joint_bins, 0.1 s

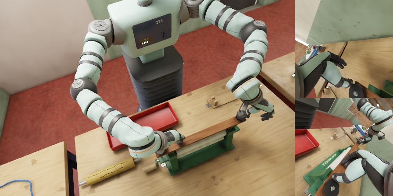R joints 80 44 -66 62 145 -89 -43, 565 -130 194, -1 0 -100, -12 99 0, 38, tips 20 14 104, 18 65 105, 3 65 105. L joints 79 39 -64 77 97 -134 158, 596 208 193, -1 0 -100, -47 -88 1, 40, tips 9 -12 104, 17 -64 105, 3 -65 105. Torso joints 290. Base. Camera 777 -208 796, -60 9 -80, 34 93 -15

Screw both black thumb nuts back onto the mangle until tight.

128 121 135 110 129 115 124 118 127 128 128 128 128 128 128 128 128 131 121 126 122 130 126 133 118 128 128 128 128 128 128 128 128 128 128 128 128 128
